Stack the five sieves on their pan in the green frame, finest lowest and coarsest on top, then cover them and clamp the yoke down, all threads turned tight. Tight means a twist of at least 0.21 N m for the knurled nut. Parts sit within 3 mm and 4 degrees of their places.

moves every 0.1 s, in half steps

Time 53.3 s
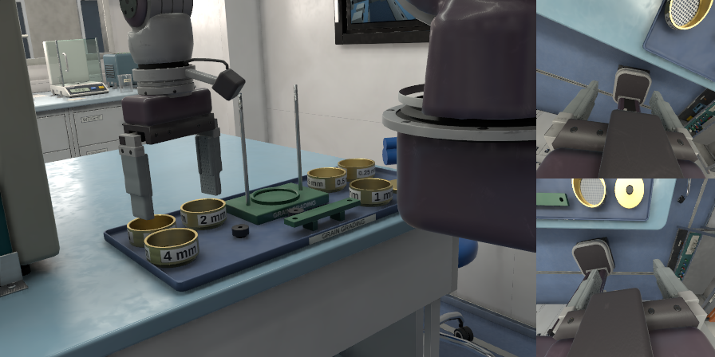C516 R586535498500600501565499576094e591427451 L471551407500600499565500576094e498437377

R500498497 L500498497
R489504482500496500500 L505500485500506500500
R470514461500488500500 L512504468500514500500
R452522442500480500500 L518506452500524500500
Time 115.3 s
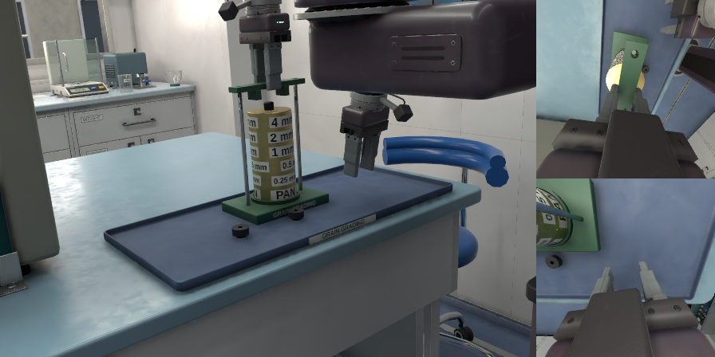C516 R539573517487598512567500574048e563451493 L498530510500600500561500421028e510428457

L501506498
L501508498
L499508497
L500508496
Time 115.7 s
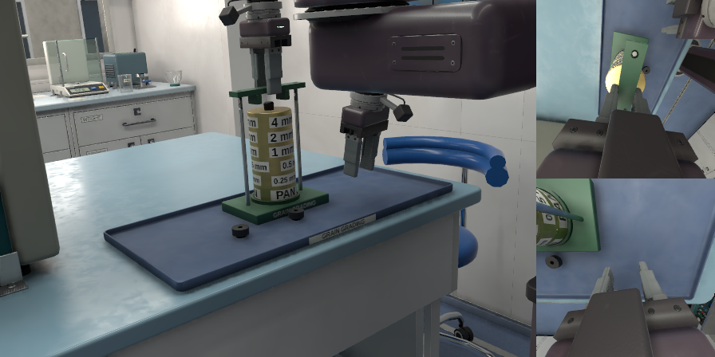C516 R539573517487598512567500574048e563451493 L498532510500600500561500421028e510429458

L502506497
L501506498
L501506498
L499506497
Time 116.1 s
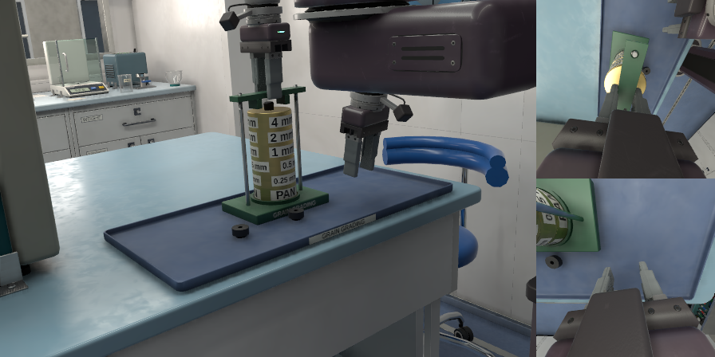C516 R539573517487598512567500574048e563451493 L498534510500600500561500421028e509431459

L499508497
L501508498
L502504497
hold
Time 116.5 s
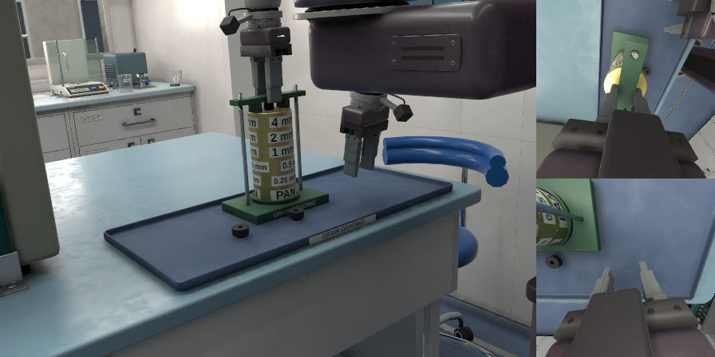C516 R539573517487598512567500574048e563451493 L498535510500600500561500421028e509432459

hold
L501498498500500500500
hold
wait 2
R496498495 L499498497500500500518
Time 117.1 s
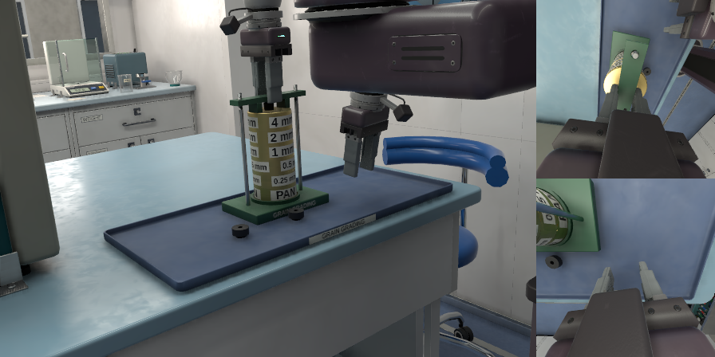C516 R539573517487598512567500574048e563451493 L498535510500600500561500421028e509432459

R492498491 L501494498
R486498488 L501472498
R482498483 L499450493
R477498480 L495450472500492500500
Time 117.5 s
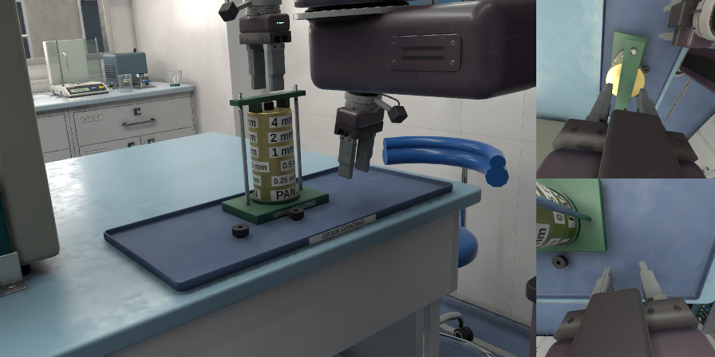C516 R535573514487598512567500574048e559450493 L497528509500600500562500421046e510428457

R472498477 L493466448500484500500
R466498471 L487494426500478500500
R460498468 L482518410498472499500
R455498465 L480530406498468499500
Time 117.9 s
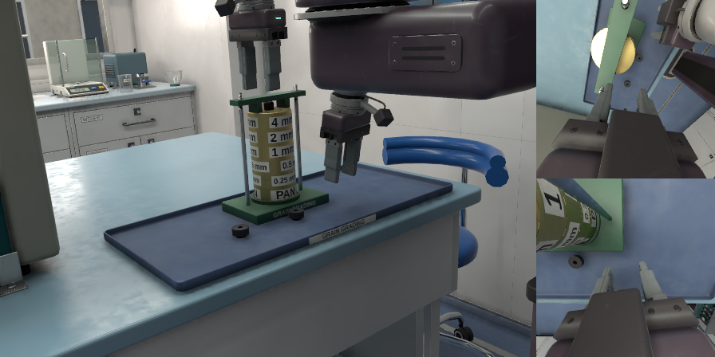C516 R528573508487598512567500574048e550450491 L494529492500600500576500434046e509420448

R450498462 L478536409500468500503
R449498460 L475548419500472500500
R449498460 L468562431498474499500
R448498461 L463572447497476501500
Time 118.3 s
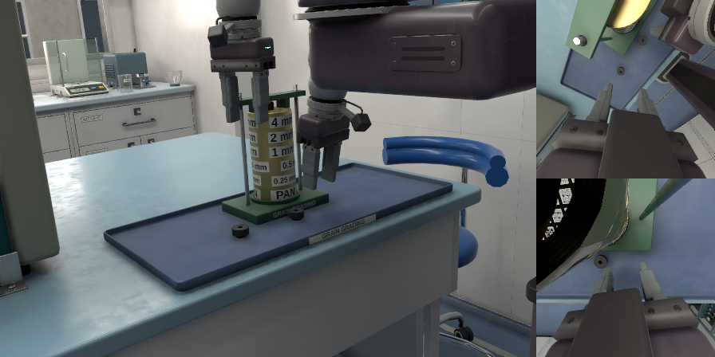C516 R516573499487598512567500574048e539449486 L488541475501600500588499452046e503422444

R450498462 L460580461499480502500
R459498467 L458584469500482500500
R468498475 L457584474501482503500
R483498486 L464584478501484503500
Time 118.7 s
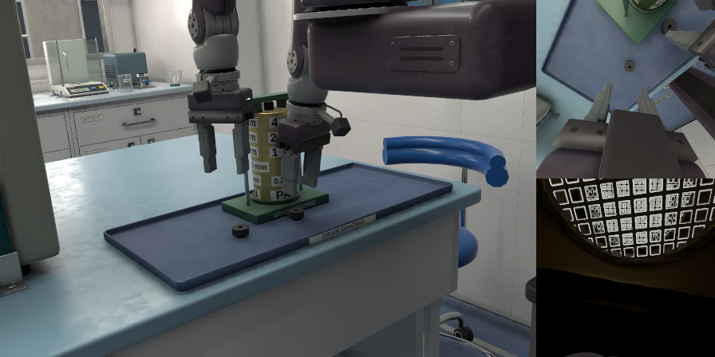C516 R508573493487598512567500574048e530449480 L479558470501600500593499464049e492435448

L471582482501486503500
L482570487
R502498501 L494552494
L501526498502500501500
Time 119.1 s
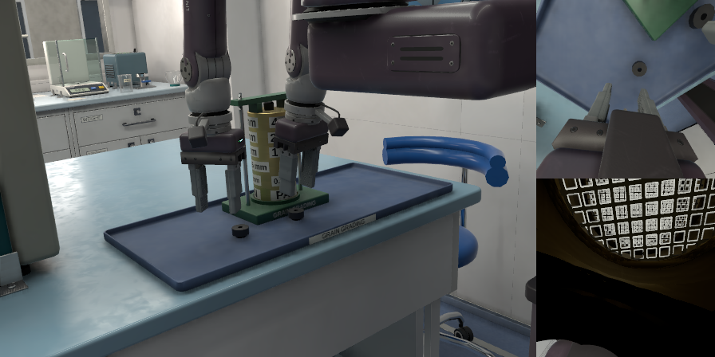C516 R507573492487598512567500574048e530449480 L475574467500600500595500470049e486449451

L500506500
hold
L503498499
hold
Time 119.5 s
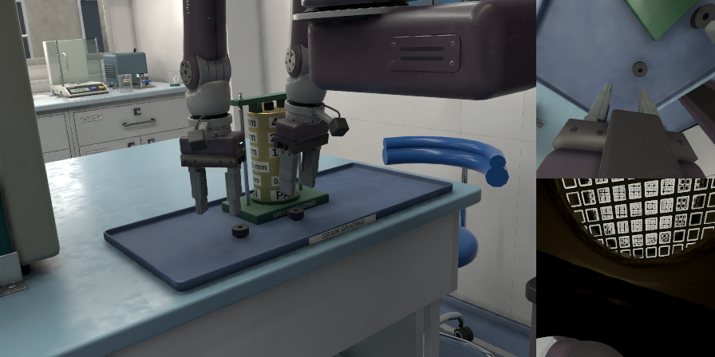C516 R507573492487598511567500574048e530449480 L475574467500600500595500470049e486450451

hold
L502498501
L503498502
hold
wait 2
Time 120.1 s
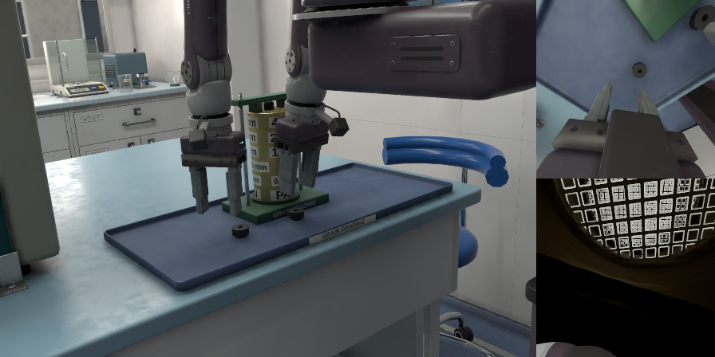C516 R507573492487598511567500574048e530449480 L475574467500600500595500470049e486450452

R498516499
R492532498
R492538498
R498538499
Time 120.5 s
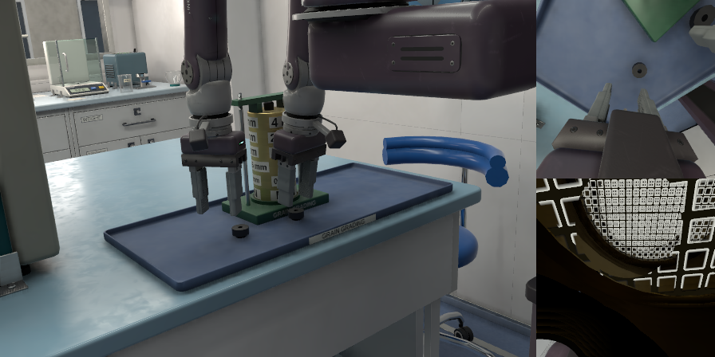C516 R506579492487599511567500574048e528455480 L475574467500600500595500470049e486450452

R500534500
R500526500
R503514499
hold
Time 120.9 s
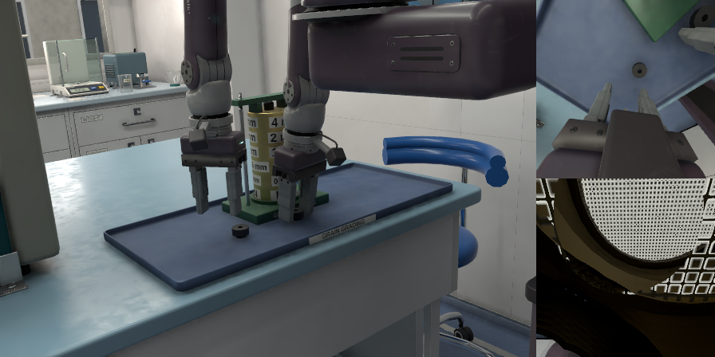C516 R506586492487598511567500574048e528461480 L475574467500600501595500470049e486450452

hold
R503498499500500500470
hold
hold
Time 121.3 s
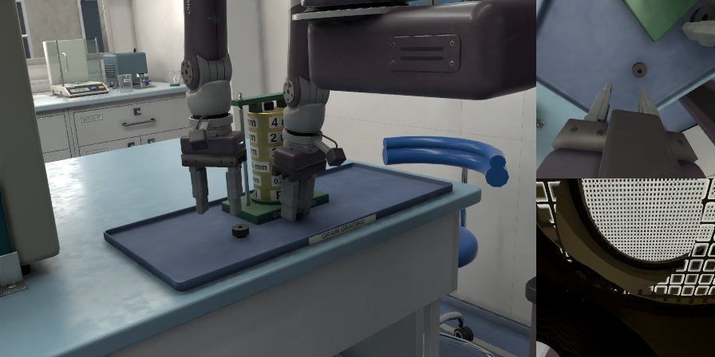C516 R506586492487598511567500574029e528461480 L475574467500600500595500470049e486450452

hold
hold
hold
R502468497500490500500
R505442491500478500500
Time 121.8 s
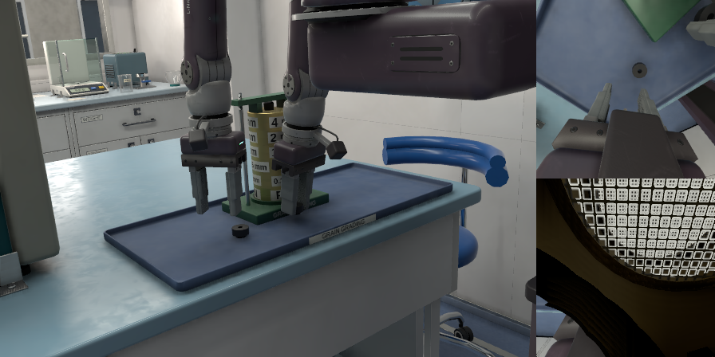C516 R505581492486598511563500578029e528459480 L475574467500600500595500470049e486450452

R515446478500470500500
R522464464500464500500
R528482454500462500500
R532492452500464500500
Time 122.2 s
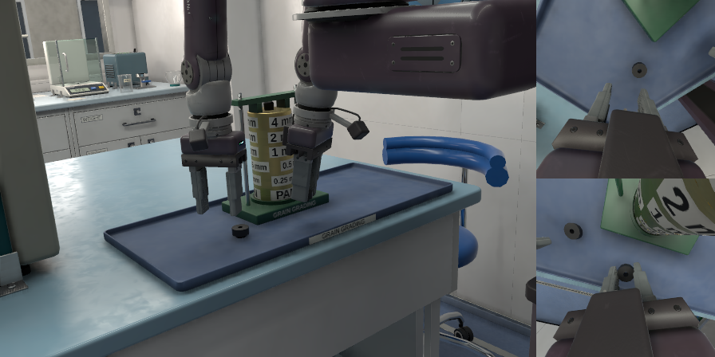C516 R510575484483598507540500592029e536451475 L475574467500600500595500470049e486450452

R529490457500464500500
R525482468498464499500
R519466488498464499500
R513446510498464499500
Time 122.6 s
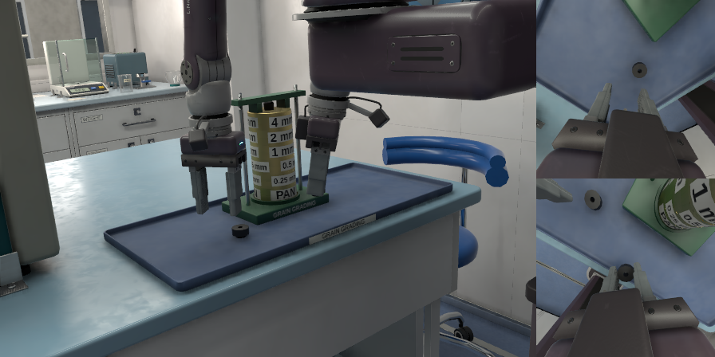C516 R515570478482598503516500599029e549449470 L475574467500600500595500470049e486450452

R505428535498466499500
R497418554500468500500
R492414562501470498500
R491414564501472498500
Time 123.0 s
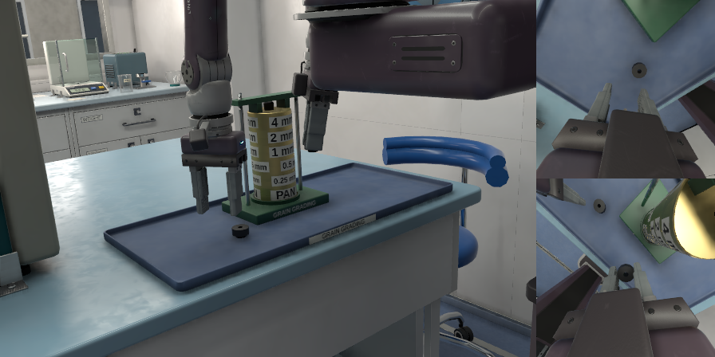C516 R514551490482598498488500599029e560439473 L475574467500600500595500470049e486450452

R491414564501472498500
R491414564500472500500 L501498498
R491414564500472500500
R491414564500472500500
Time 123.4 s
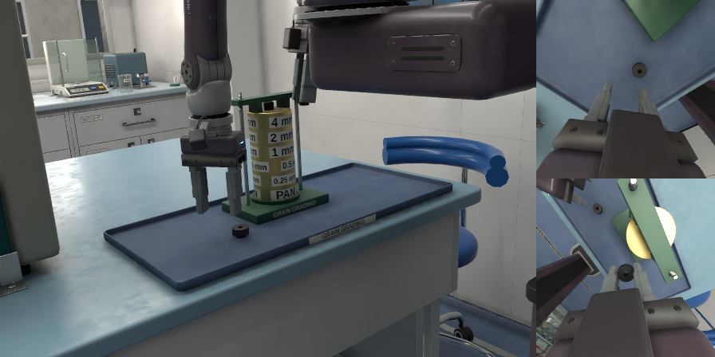C516 R513534503483598495469500595029e565431478 L475574467500600500595500470049e486450451

R491420564501470498500
R489430565501470498500
R487456559500476500500
R488480550500482500500
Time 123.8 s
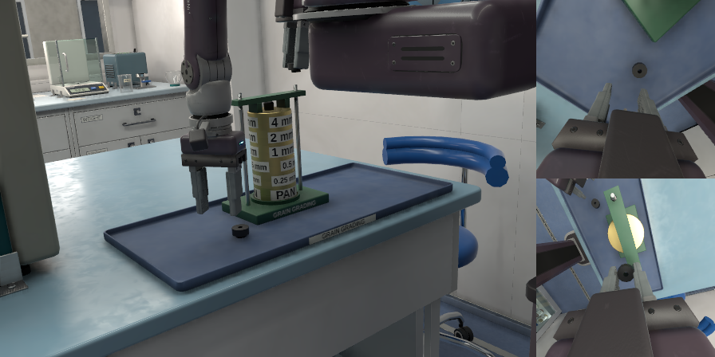C516 R510520517485599491450500586029e565428484 L475574467500600501595500470049e486450452

R492494530500490500500
hold
hold
hold
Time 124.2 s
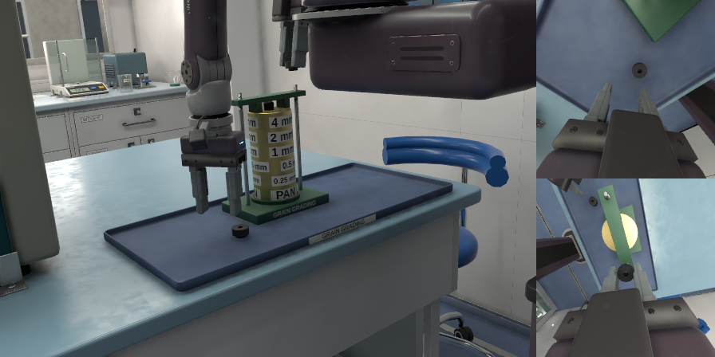C516 R509520521486599491446500584029e563429486 L475574467500600500595500470049e486450451

hold
hold
R498498499
Re492480507
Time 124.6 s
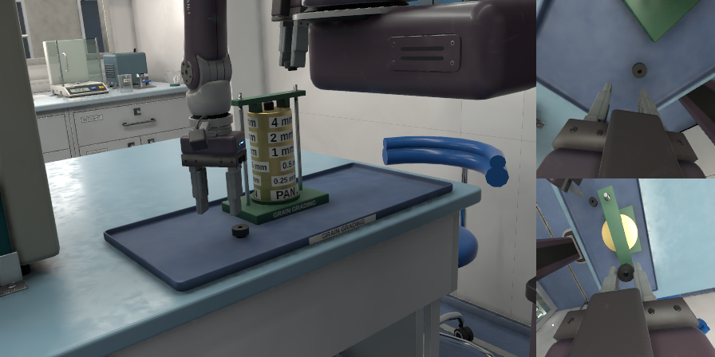C516 R509520521486599491446500584029e563429486 L475574467500600500595500470049e486450452

Re493480505
hold
hold
R506512501e495498509 Le501500498
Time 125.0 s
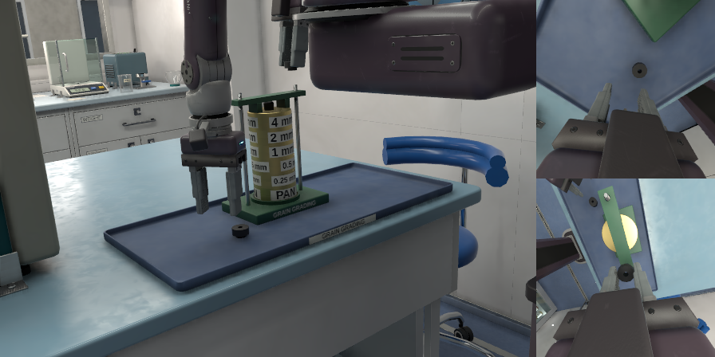C516 R509520521486599491446500584029e562427487 L475574467500600500595500470049e486450451

R511524504
R508526502
R504520500
R503508499
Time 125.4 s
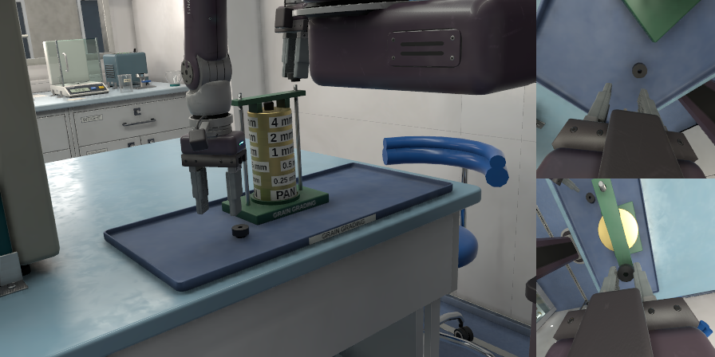C516 R510525522486599490446500584029e561429489 L475574467500600500595500470049e486450451

hold
R502498497
hold
hold
R501500498
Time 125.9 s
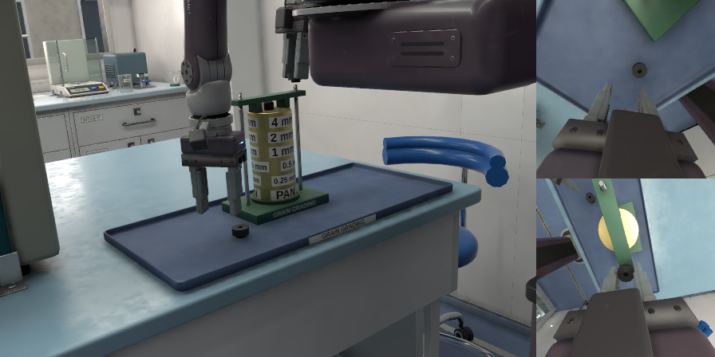C516 R510526521486599491446500584029e561429489 L475574467500600500595500470049e486450451

R500502500
R501504498
R503504499
R503506499
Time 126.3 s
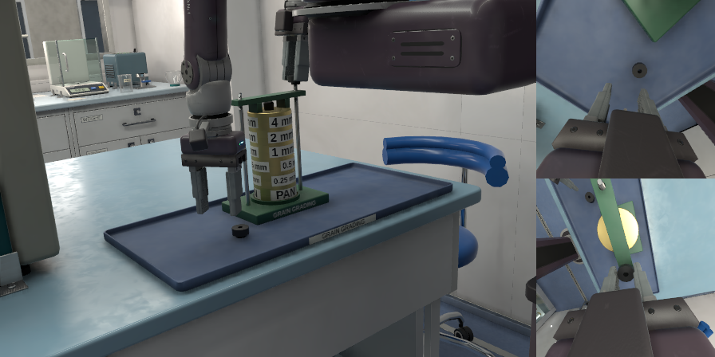C516 R510527521486599491446500584029e561430489 L475574467500600500595500470049e486450451

R501506498
R501506498
R503508499
hold
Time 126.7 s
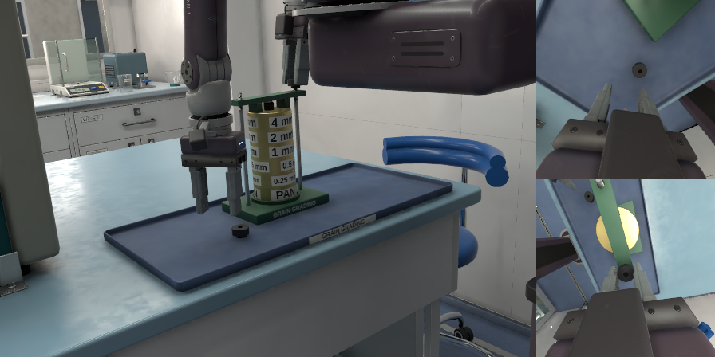C516 R510529521486599490446500584029e560431490 L475574467500600500595500470049e486450451

hold
R503498499
hold
R503498499502500501518 L503498502
L518498513
R503494499500500500515 L535498524
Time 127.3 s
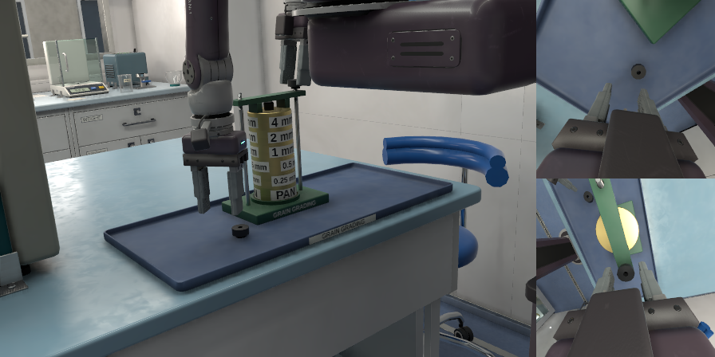C516 R510528521485599491446499584047e560430490 L477574468500600500595500470049e487450452

R503476499 L538498526
R503458499502500497500 L533498523
R504462498507500488500 L518498513
R502476497511500481500 L506498501
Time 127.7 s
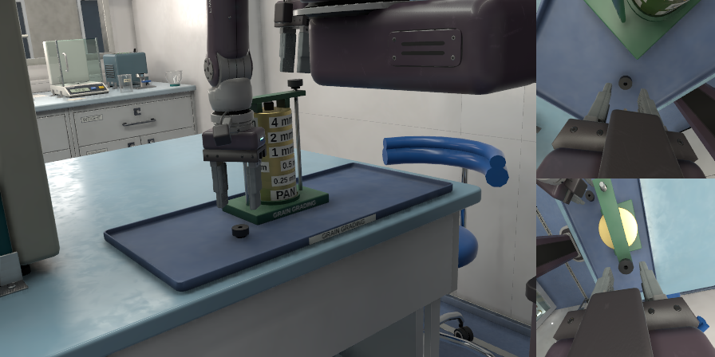C516 R511522522489599493446500584048e561427488 L483574473500600500595500470049e492450456

R499486497513500482500
R498490499510500487500
R501496498504500493500
hold
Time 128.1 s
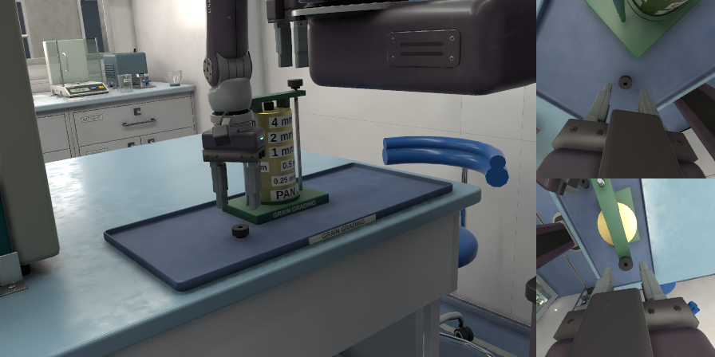C516 R510520521499600500446500584048e558427486 L483574473500600500595500470049e492450456

hold
hold
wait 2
R501498498
L499500497
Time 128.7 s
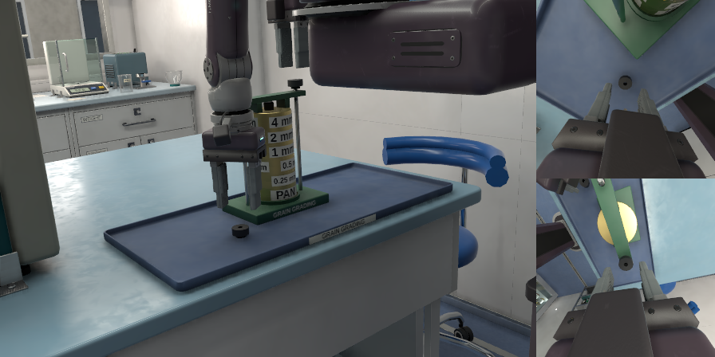C516 R510520521500600500446500584048e558427486 L483574473500600500595500470049e492450456

hold
L501498498
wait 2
L501516498
L501534498
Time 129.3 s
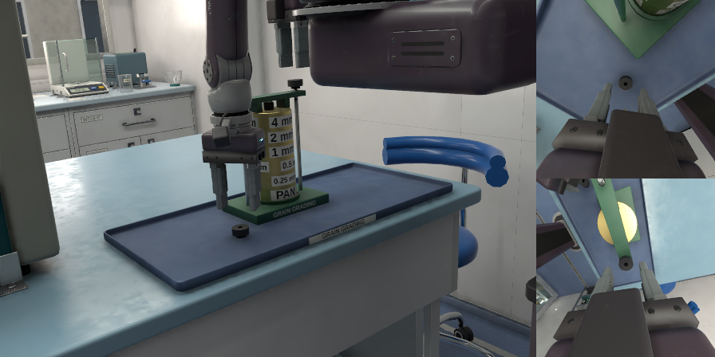C516 R510520521499600500446500584048e558427486 L483576473500600500595500470049e492452456

L501540498
L501536498500500500500
L502532497
L502528497
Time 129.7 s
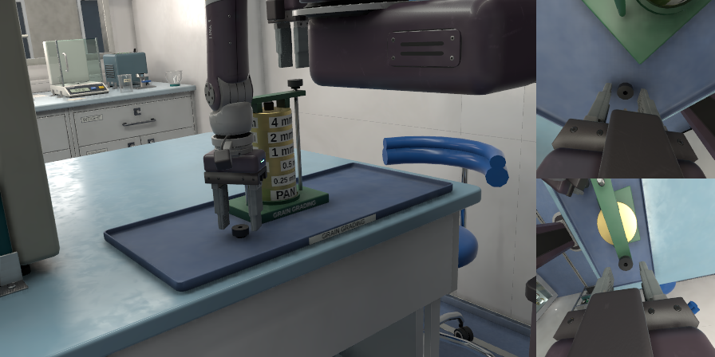C516 R510520521499600500446500584048e558427486 L483585473500600500595500470049e491460458

L501516498
hold
hold
L501498498500500500470
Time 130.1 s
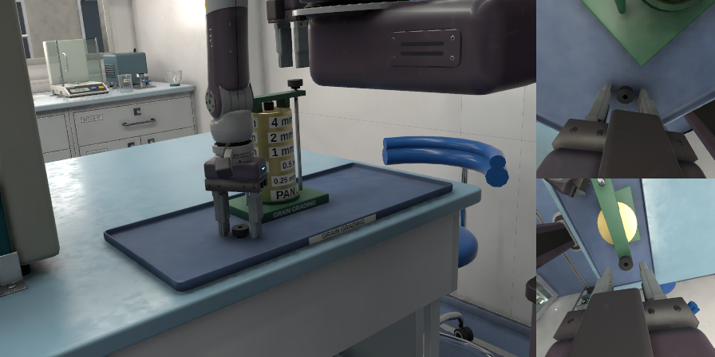C516 R510520521499600500446500584048e558427486 L483587473500600500595500470049e491462458

hold
hold
hold
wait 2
L503468499
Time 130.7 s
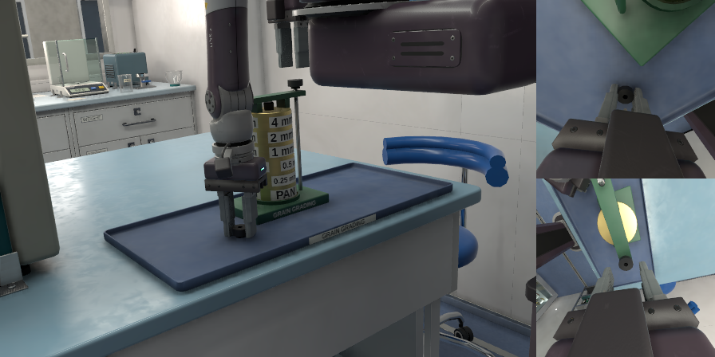C516 R510520521500600500446500584048e558427486 L483587473500600500595500470029e491462458

L502438501
L502418505500502500500
L503406511
L504402518498502499500
